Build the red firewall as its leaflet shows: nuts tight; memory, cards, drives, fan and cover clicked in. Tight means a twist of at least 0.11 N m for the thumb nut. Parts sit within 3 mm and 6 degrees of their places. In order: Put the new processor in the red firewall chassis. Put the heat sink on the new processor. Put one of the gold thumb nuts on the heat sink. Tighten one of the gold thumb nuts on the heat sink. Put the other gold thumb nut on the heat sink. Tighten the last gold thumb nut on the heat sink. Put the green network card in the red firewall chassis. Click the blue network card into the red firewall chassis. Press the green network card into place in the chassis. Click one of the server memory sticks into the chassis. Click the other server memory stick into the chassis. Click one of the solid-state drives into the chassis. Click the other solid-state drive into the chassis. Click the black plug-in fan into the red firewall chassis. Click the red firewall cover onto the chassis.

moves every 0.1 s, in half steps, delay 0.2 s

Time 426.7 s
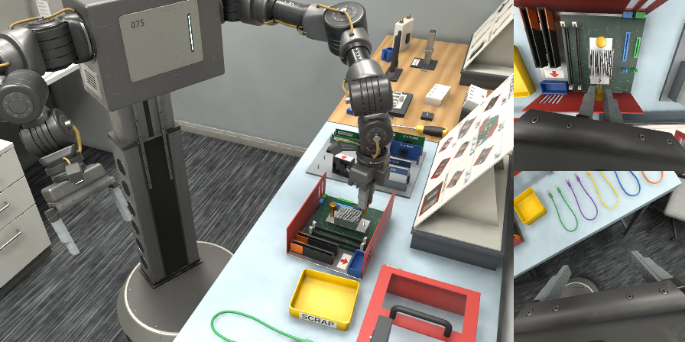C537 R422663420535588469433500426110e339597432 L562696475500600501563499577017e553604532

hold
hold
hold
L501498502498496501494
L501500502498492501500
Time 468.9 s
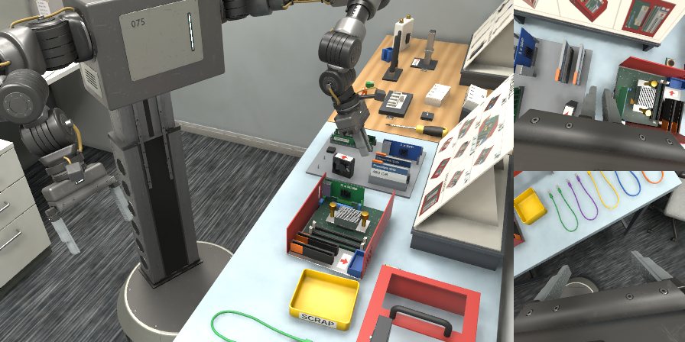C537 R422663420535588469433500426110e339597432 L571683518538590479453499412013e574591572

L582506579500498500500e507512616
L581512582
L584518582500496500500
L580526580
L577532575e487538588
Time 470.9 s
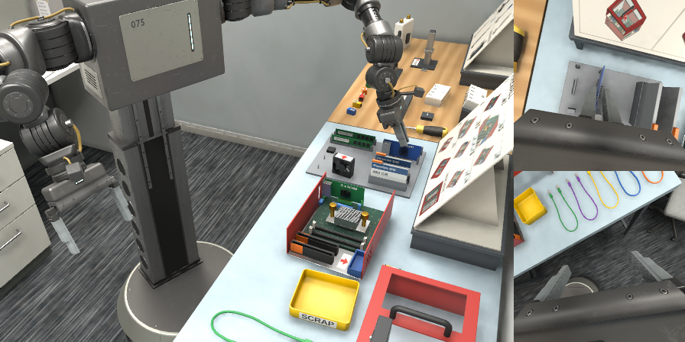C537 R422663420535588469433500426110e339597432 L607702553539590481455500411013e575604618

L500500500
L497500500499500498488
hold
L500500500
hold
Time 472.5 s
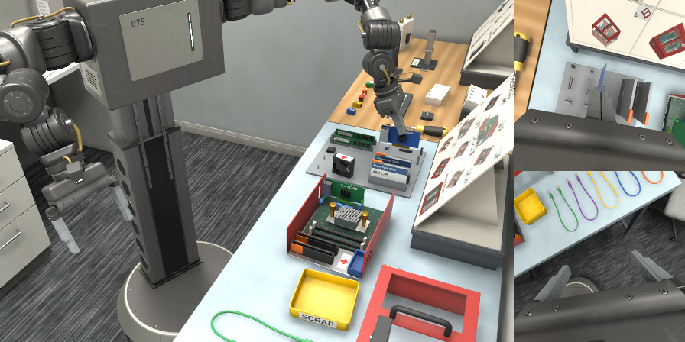C537 R422662420535588469433500426110e339597432 L602687547540590480455500411000e575598617

L418466414
L417474412500502500500e497470376
L417478412e488470371
L415484411500502500500e476460364
L414488409500502500500e465456363
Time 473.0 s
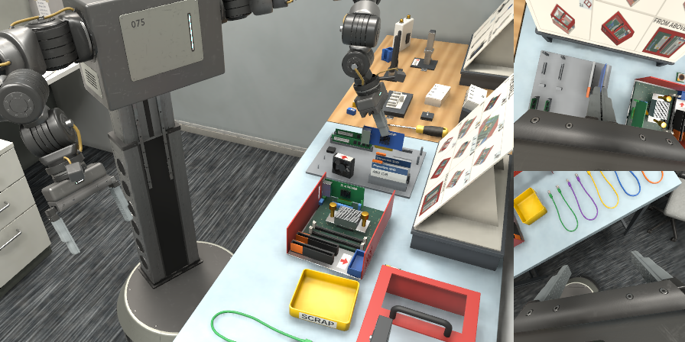C537 R422662420535588469433500426110e339597432 L583677527539590480454500411000e577591592

L413496410e456466364
L415504413500502500500e448474370
L421522419e442488376
L433540428e447508393
L458564456e468540429
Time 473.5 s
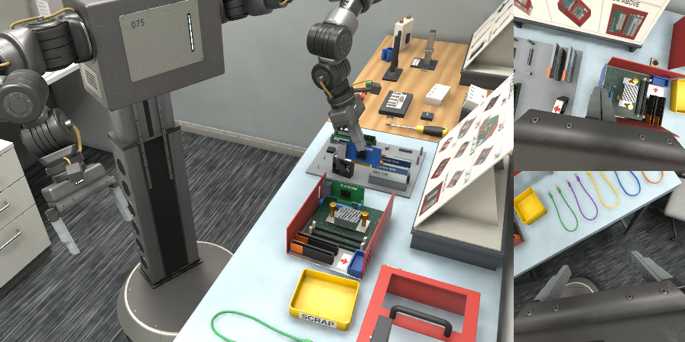C537 R422663420535588469433500426110e339597432 L562675506539590479453500412000e569583560

L482578481e493568466
L500580500
L502570503
L502544503
L498518501
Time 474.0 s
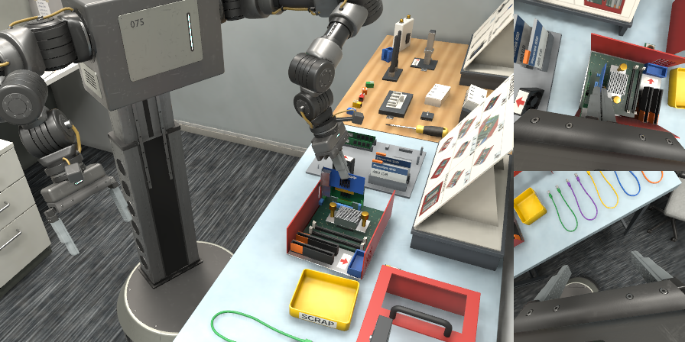C537 R422663420535588469433500426110e339596432 L553690496539590479453500412000e562592544

hold
hold
hold
hold
hold
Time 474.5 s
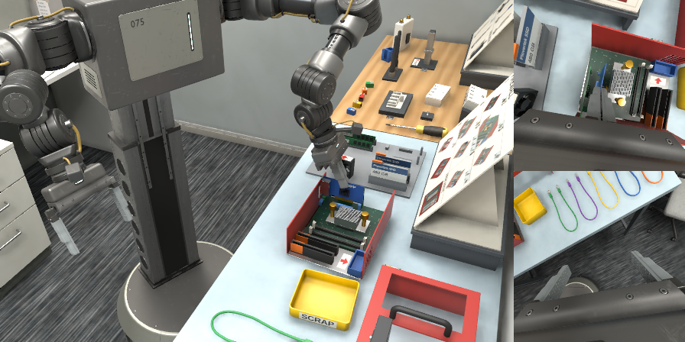C537 R422663420535588469433500426110e339597432 L553695496539590479452500412000e562597544

hold
L500500503
hold
L501500502
hold
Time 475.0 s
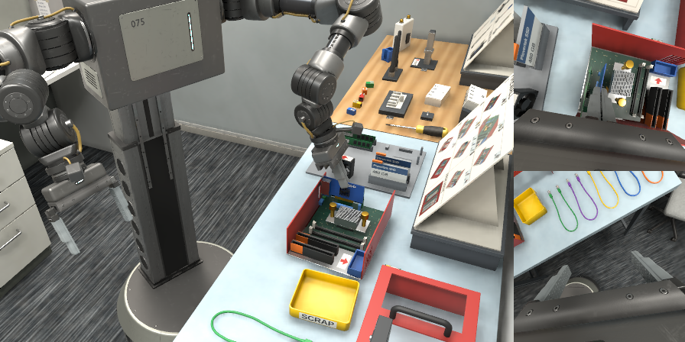C537 R422663420535588469433500426110e339597432 L553695496539590479452500412000e562597544

hold
L497504502
L495510504
L496514505
L498514501
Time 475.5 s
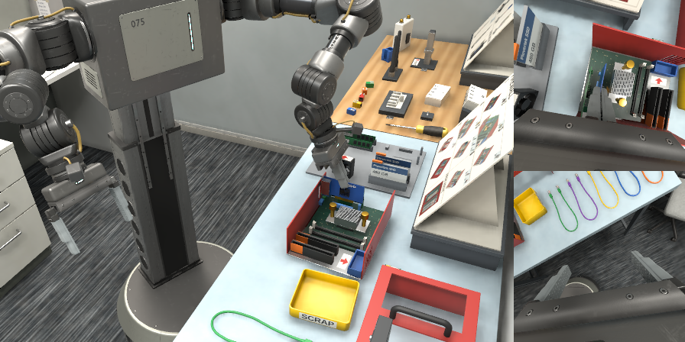C537 R422663420535588469433500426110e339596432 L553696496539590479452500412000e562597544

L502514499
L500514500
L501514502
L501512502
hold
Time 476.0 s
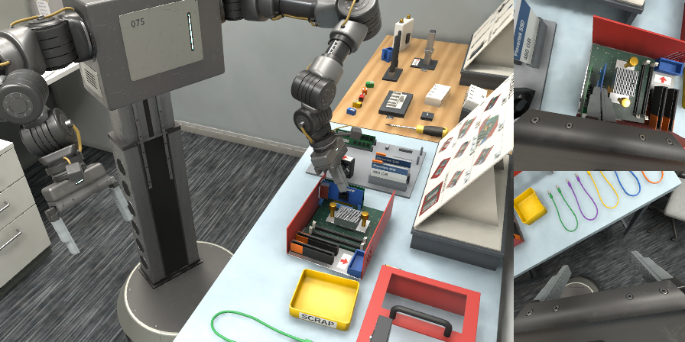C537 R422663420535588469433500426110e339597432 L553699497539590479452500412000e562600544

hold
hold
hold
L500506500
L499504498
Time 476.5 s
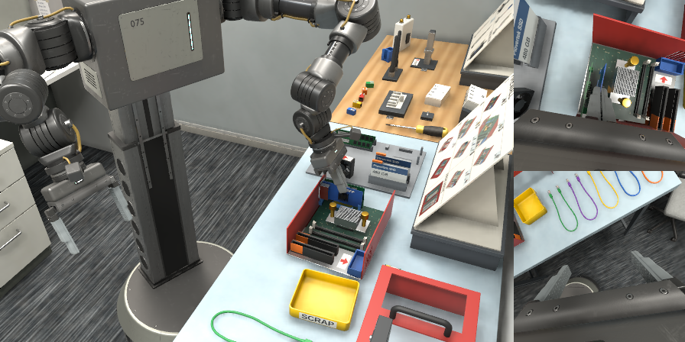C537 R422663420535588469433500426110e339597432 L553700497539589478452500412000e562601544

L502504499
hold
L503504500
L504504502
hold
L502504503
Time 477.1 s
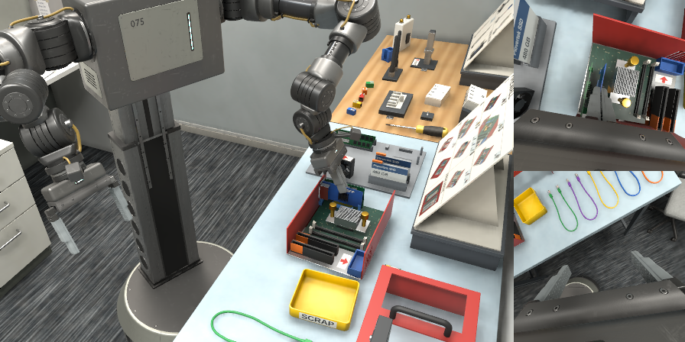C537 R422663420535588469433500426110e339597432 L553700497539590479452500412000e562601544

hold
L500504503
L498504501
hold
L499504498
hold
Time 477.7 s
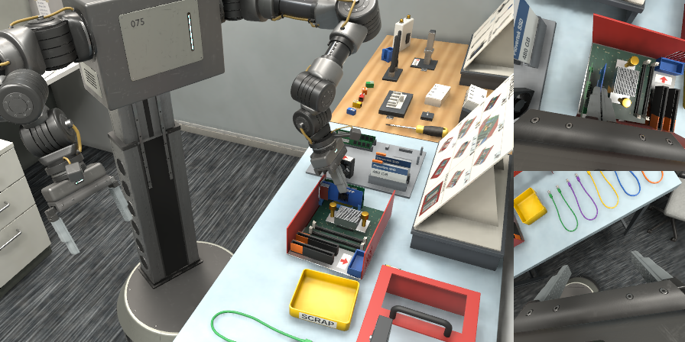C537 R422663420535588469433500426110e339597432 L553700497539589478452500412000e562601544

L500504500
L501504502
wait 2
L500504500
L500504497
hold
L503504498
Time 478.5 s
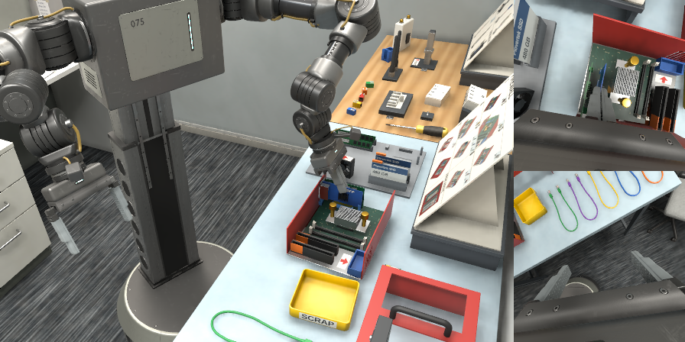C537 R422663420535588469433500426110e339597432 L553700497539589478452500412000e562601544

L504504499
L504504502
L504504505
L502504506
L499504506
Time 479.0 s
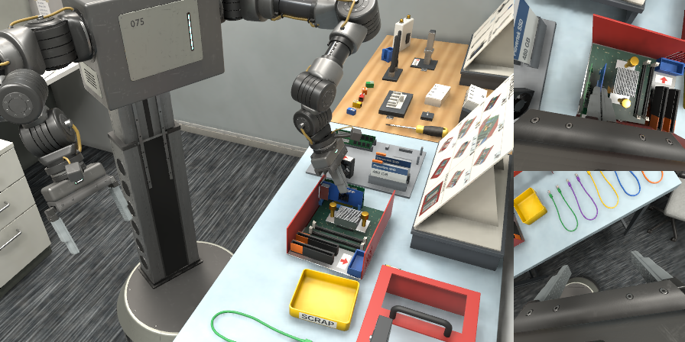C537 R422663420535588469433500426110e339597432 L553700496539590479452500412000e562601544

L496504505
L497504502
L497504500
L500502497
hold
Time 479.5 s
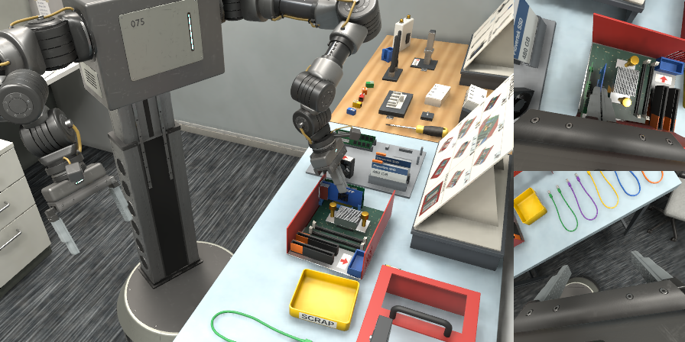C537 R422663420535588469433500426110e339597432 L553700497539589478452499412000e562601544

L502498499
L503498500
hold
hold
L503500500
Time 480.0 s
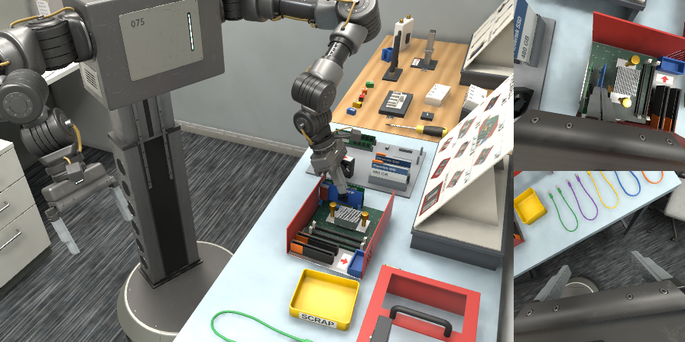C537 R422663420535588469433500426110e339596432 L553700497538590479452500412000e562601544

L501502502
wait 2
L503508500
L504514499
L504518499
L506520498
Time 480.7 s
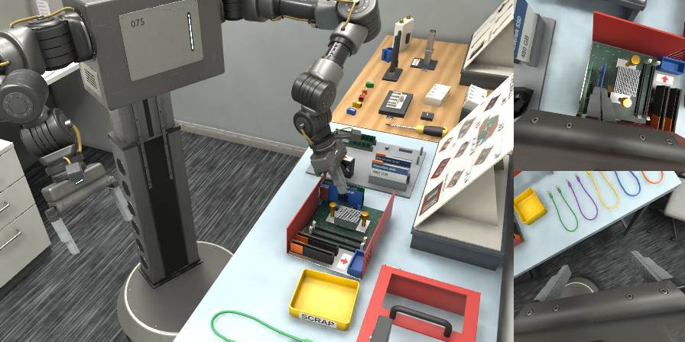C537 R422663420535588469433500426110e339596432 L553701497538590479452500412000e562601544

L508526497
L509530499
L509532499
L509530499
L507514500
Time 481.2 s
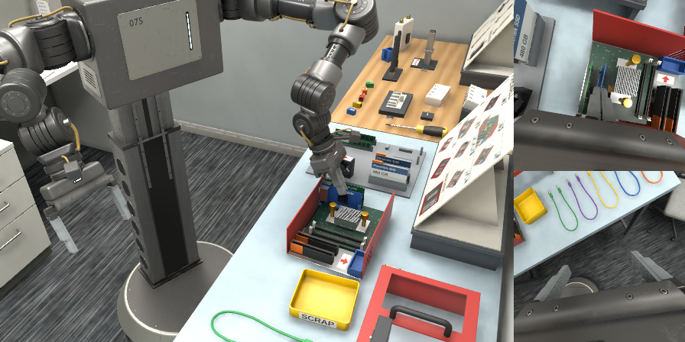C537 R421662421535588469433500426110e339596432 L553701497539589479453500412000e562603544

L504500502e499488498
L503498500
L501498502
hold
hold
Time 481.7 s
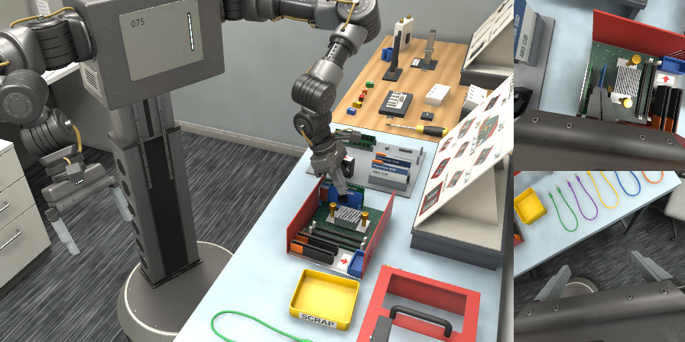C537 R422663420535588469433500426110e339596432 L553701497538590479452500412000e562601544

hold
hold
L503504500
L504510499
L506518498
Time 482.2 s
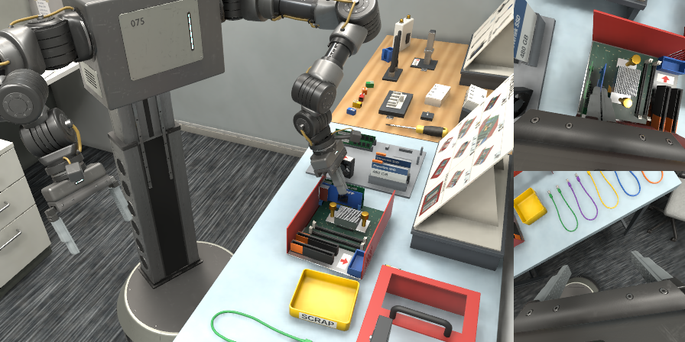C537 R422663420535588469433500426110e339596432 L553701497538590479452500412000e562601544

L508526497
L508534497
L510534497
L509532499
L507514500
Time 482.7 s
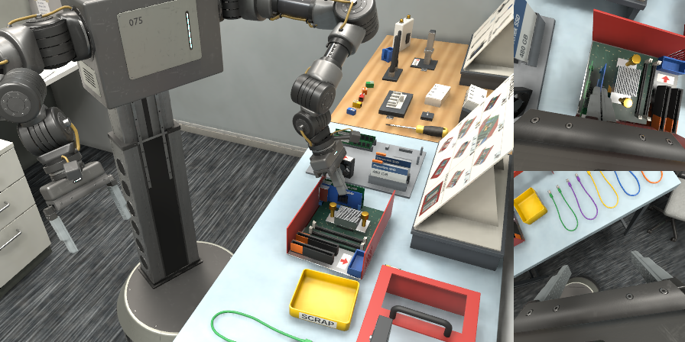C537 R421662421535588469433500426110e339596432 L553701497539589478453500412000e562602544

L504500502
L504496502
hold
L503494500
hold
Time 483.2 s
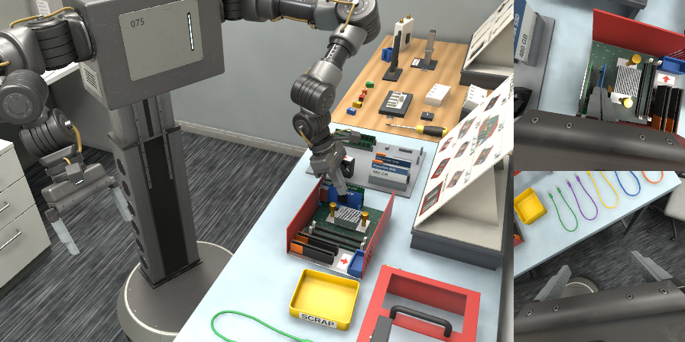C537 R422663420535588469433500426110e339596432 L553702497539590479452500412000e562602543

hold
L503496500500500500512
hold
hold
hold
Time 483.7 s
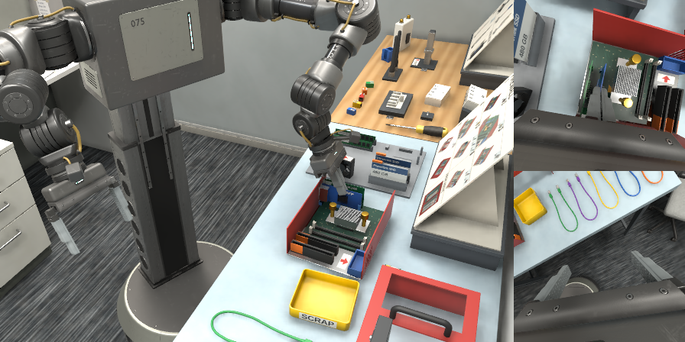C537 R422663420535588469433500426110e339596432 L553701497539589479453500412006e562602543

L500486500
L500462500
L502440506501500502500
L508428519
L514452527502500503500
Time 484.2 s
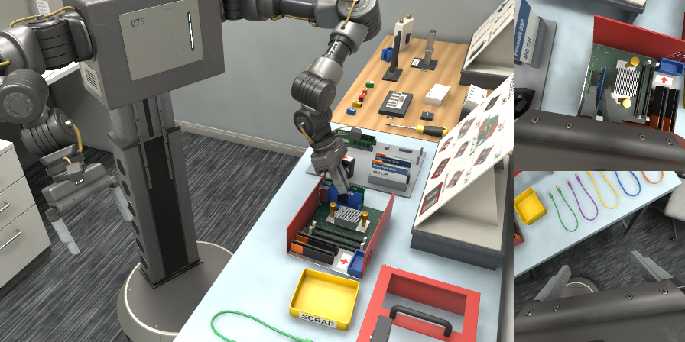C537 R422663420535588469433500426110e339596432 L553698497539590479453500412013e562599544

L516502528
L512536521e509522513
L507530510e504516505
L503510500e500504500
Le499498498
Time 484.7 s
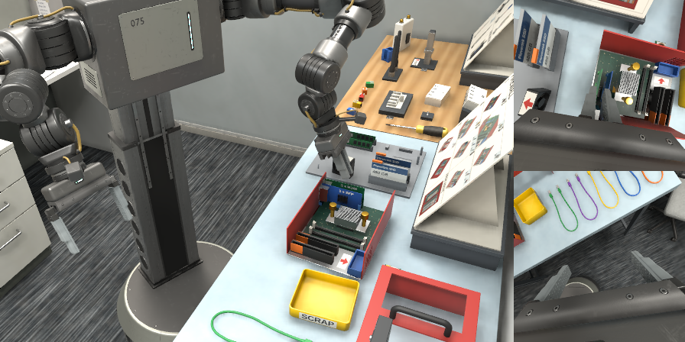C537 R422662420535588469433500426110e339596432 L555692502537591480452500412013e566595550

hold
hold
L498520501
L497536500
L497544500
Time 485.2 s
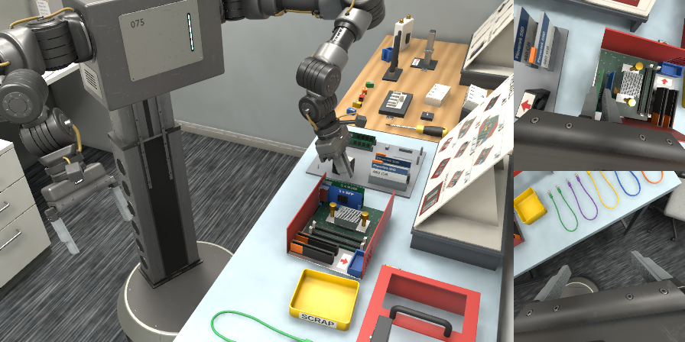C537 R422663420535588469433500426110e339597432 L556693502538590480452500412013e565595550

L500534497
L500522500
hold
hold
L500500500500500500488
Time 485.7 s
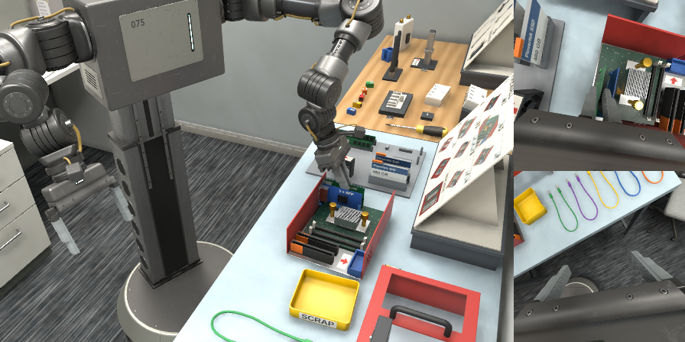C537 R422663420535588469433500426110e339597432 L556701502537591480452500412013e565601549

hold
hold
hold
hold
hold
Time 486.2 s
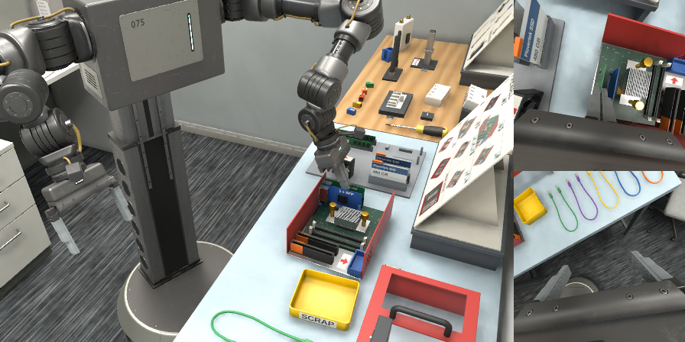C537 R422663420535588469433500426110e339597432 L555701502538590480452500412001e565601549

L500494500
L500492500
L502498499
L503510500
L504518499
L504520499
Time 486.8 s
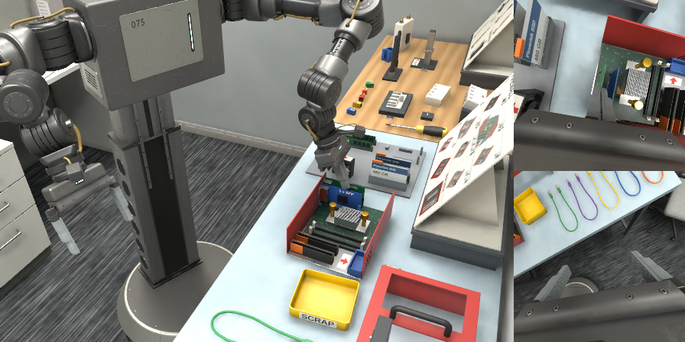C537 R422663420535588469433500426110e339597432 L556701502537591480452500412000e565601549

L506526498
L508532497
hold
hold
L506532498
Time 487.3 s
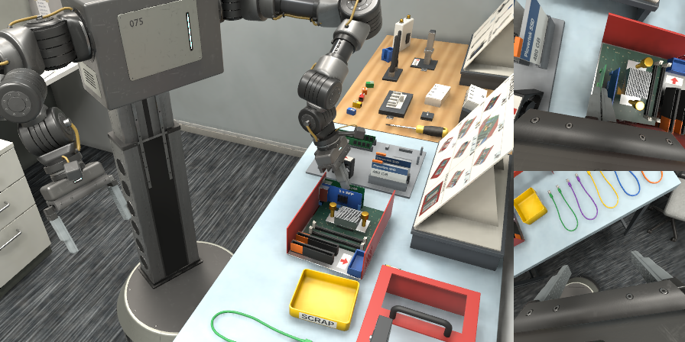C537 R421662421535588469433500426110e339597432 L556701502537590480452500412000e565602549

hold
L504524499
L503514500
L501504502
L500496500
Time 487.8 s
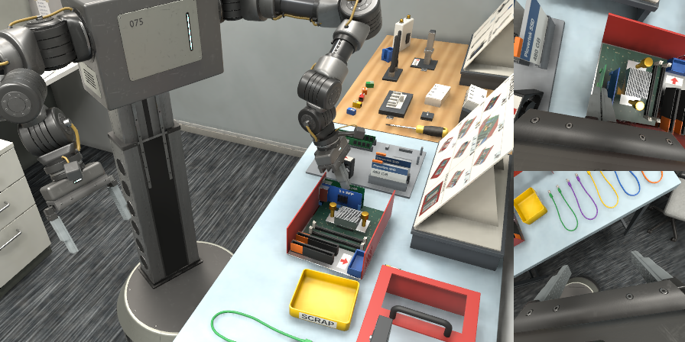C537 R421662420535588469433500426110e339597432 L556701502538590480452500412000e565602549

hold
L498494501
L498496501
hold
hold
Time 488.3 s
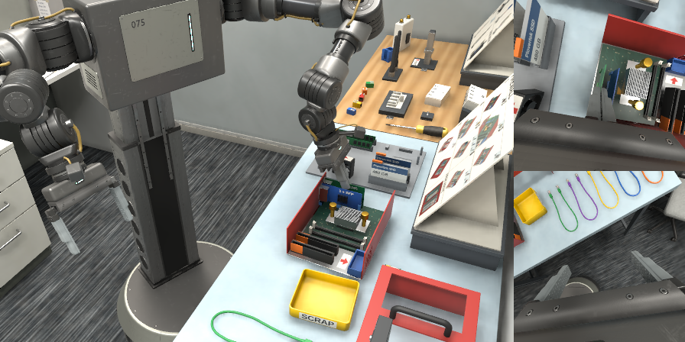C537 R422662420535588469433500426110e339597432 L556701502537591480452500412000e565601549

L500502500
L502504499
L503512498
L504520499
L506526498
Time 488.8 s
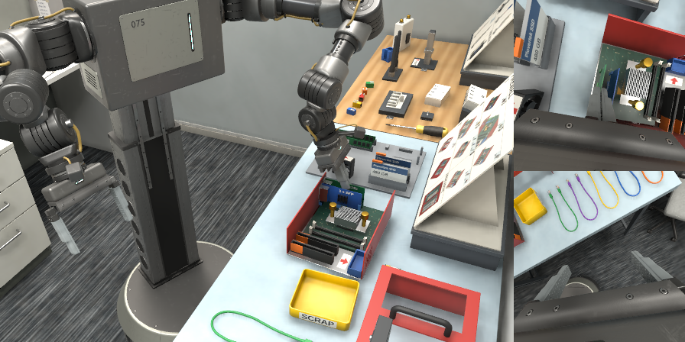C537 R422662420535588469433500426110e339597432 L556701502537591480452500412000e565601549

L506534498
L508534497
hold
hold
hold
L504524499
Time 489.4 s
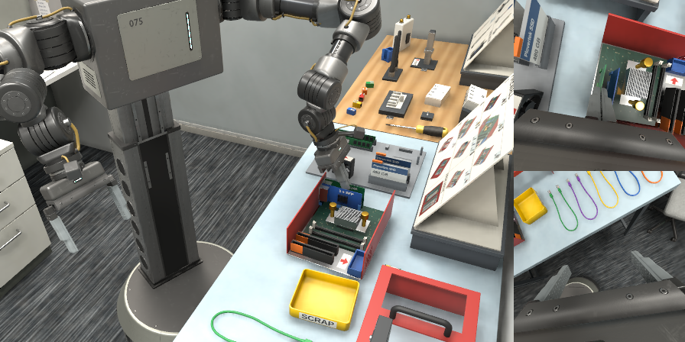C537 R421662421535588469433500426110e339597432 L556702502538590480453500412000e565602549

L503514500e499500496
L501504502
L501496502
L498494501
hold
hold
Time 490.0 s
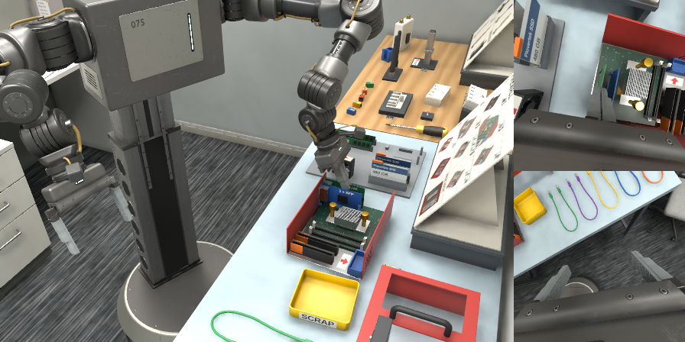C537 R422663420535588469433500426110e339597432 L556701502537591480452500412000e565601549

hold
hold
hold
L500502500
L502508499
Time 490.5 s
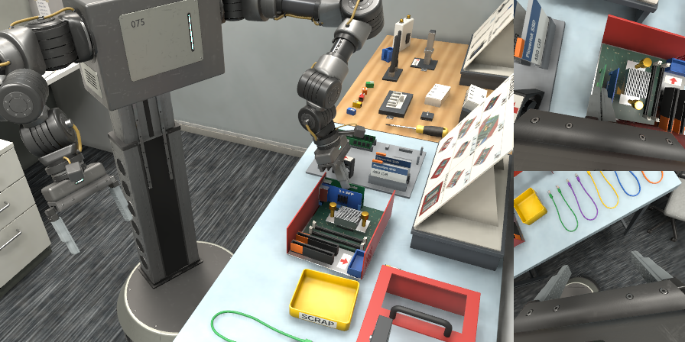C537 R422663420535588469433500426110e339597432 L555701502538590480452500412000e565601549

L504514499
L504518499
L504524499
L506530498
L508536497
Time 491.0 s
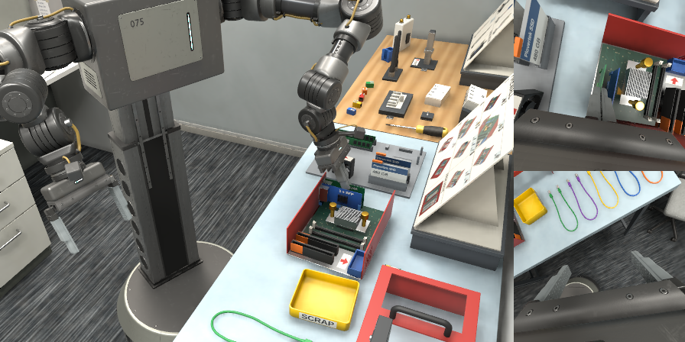C537 R421662420535588469433500426110e339597432 L556701502538590480452500412000e565602549

hold
hold
hold
hold
L506526498
L503516500
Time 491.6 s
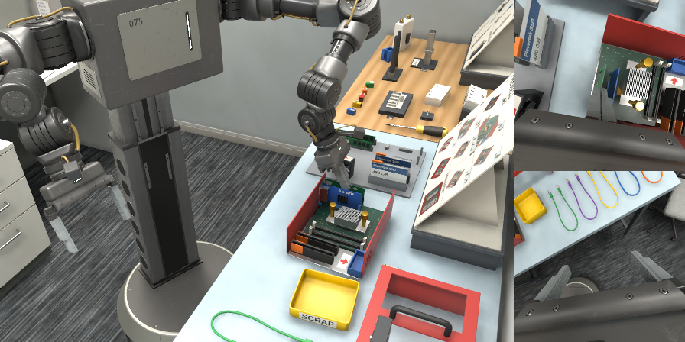C537 R421662421535588469433500426110e339597432 L556702502538590480453500412000e565602549

L501504502
L500496503
L498494501
hold
hold
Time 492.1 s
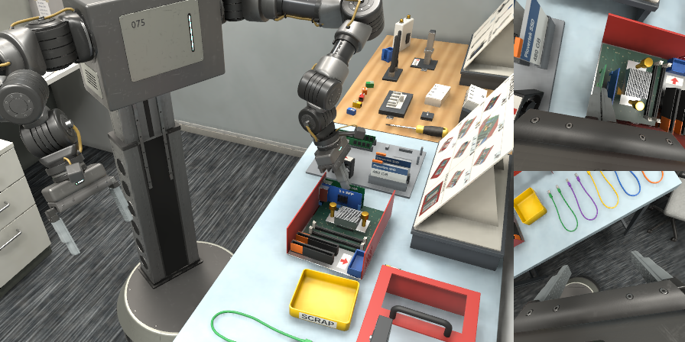C537 R422663420535588469433500426110e339597432 L556701502537591480452500412000e565602549

hold
hold
L500492500
L500484500
L500484500
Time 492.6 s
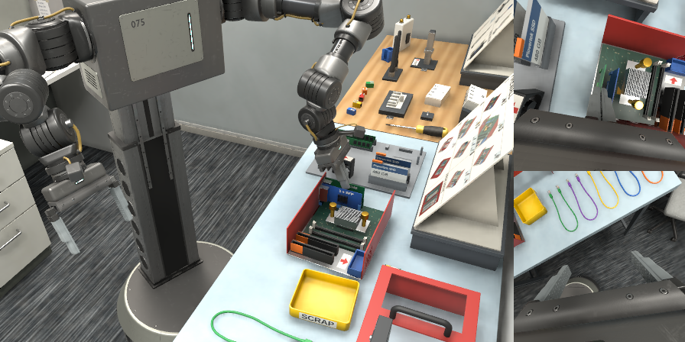C537 R422662420535588469433500426110e339597432 L556701502538590480452500412000e565601549

L498494501
L498506501
L500514500
L500520500
L502520499
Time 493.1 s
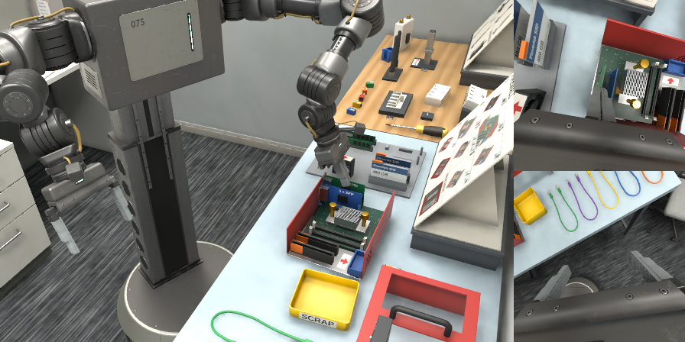C537 R422662420535588469433500426110e339597432 L555699502538590480452500412000e565600549

L502520499
L504520499
L504528499
L506532498e498516497
L506534498
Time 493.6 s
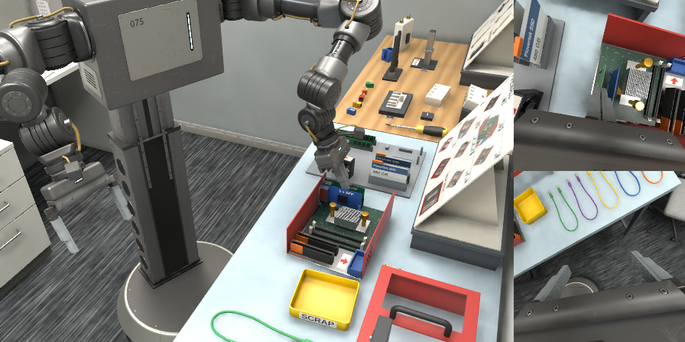C537 R421662420535588469433500426110e339597432 L556702502538590480453500412000e565602549

hold
hold
L504520499
L501506502
L500502500
L498498501
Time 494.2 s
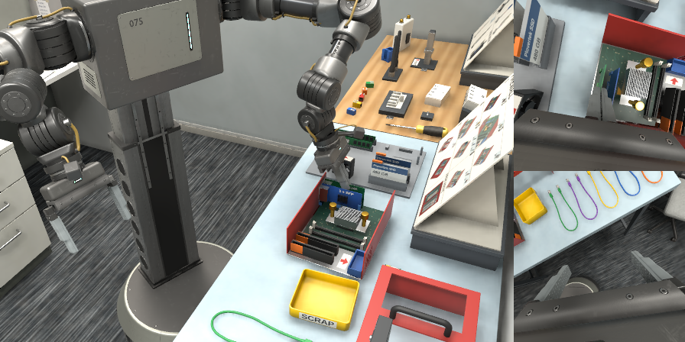C537 R421662421535588469433500426110e339597432 L556702502538590480453500412000e565602549

L498498501498500501500
hold
hold
hold
hold
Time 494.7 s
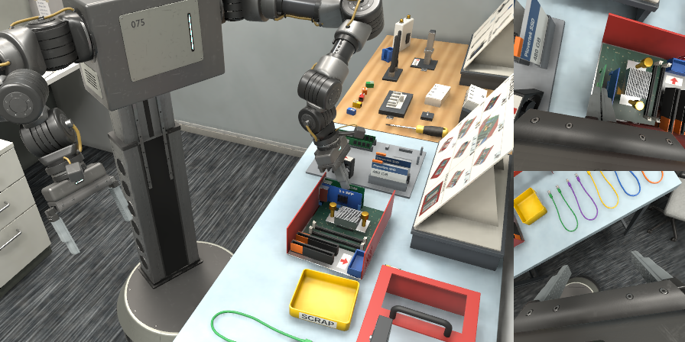C537 R422662420535588469433500426110e339597432 L556701502537590480453500412000e565601549

hold
hold
L497498500
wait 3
L497490500
L497480500
L498472501
L498474501
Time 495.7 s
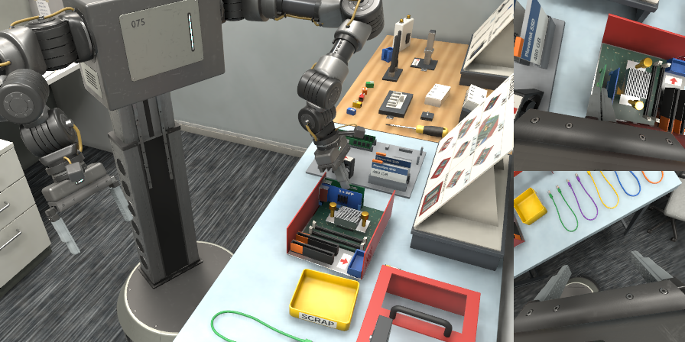C537 R422663420535588469433500426110e339597432 L555701502538590480453500412000e565601549

L498488501
L498506501
L498516501
L498520501
L500518500
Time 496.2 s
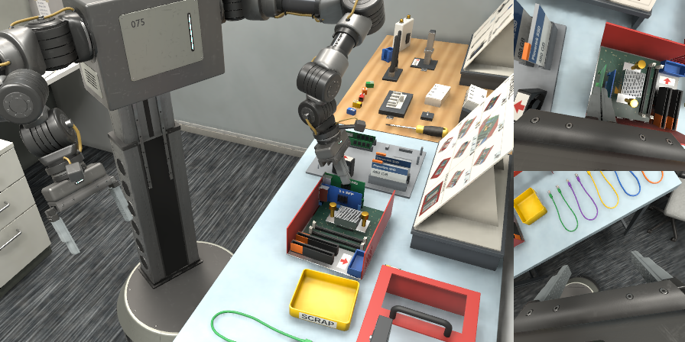C537 R422663420535588469433500426110e339597432 L555697502537590479453499412000e566598550

L500518500
L500514500
L499514498
hold
hold
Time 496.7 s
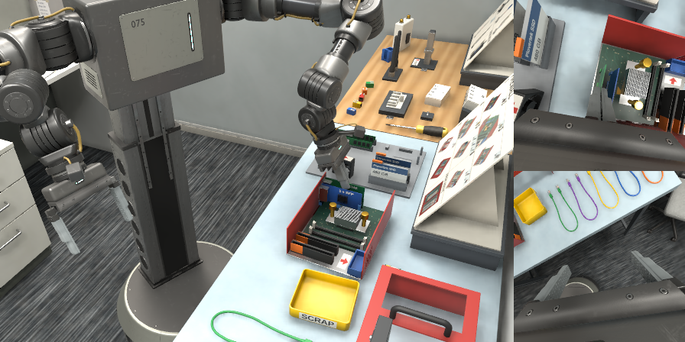C537 R422663420535588469433500426110e339597432 L556701502537590480453500412000e565602549

L500506500
hold
hold
L500512500
L502520499
L503526498
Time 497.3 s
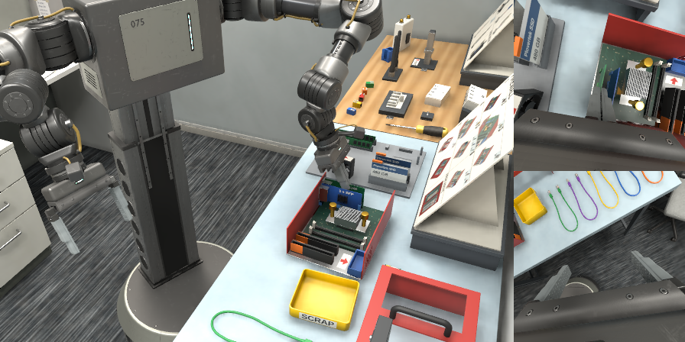C537 R422663420535588469433500426110e339597432 L556701502538590479453500412000e565602549

L505532496
L505538496
L506542495
L506544495e496520495
Le495522496
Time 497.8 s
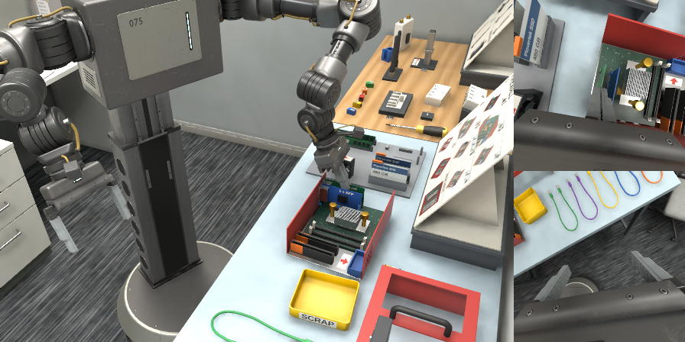C537 R421662421535588468433500426110e339597432 L555702502538590479453500412000e565603549

L505542496
hold
hold
L503530498
L502520499
L499510498
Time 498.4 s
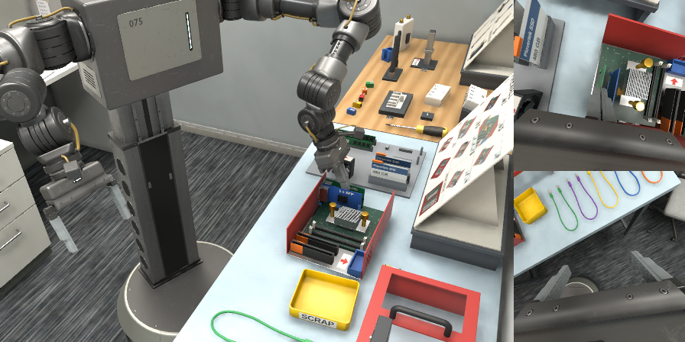C537 R421662421535588468433500426110e339597432 L556702502538590479453500412000e565602549

L497502500
L496498501
L496496501
hold
hold
